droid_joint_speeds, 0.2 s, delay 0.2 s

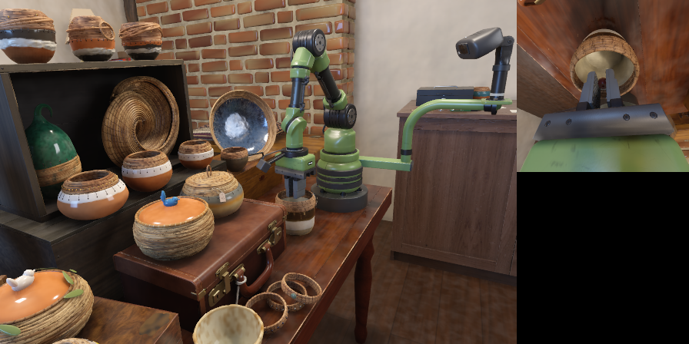R joints 11 33 133 -4 16 -1, 228 -46 751, 0 0 -100, -24 -97 0, 13. Camera 998 308 1081, -81 -49 -30, -50 86 -6

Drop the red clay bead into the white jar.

[0.00, 0.00, 0.00, 0.00, 0.00, 0.00, 0.59]
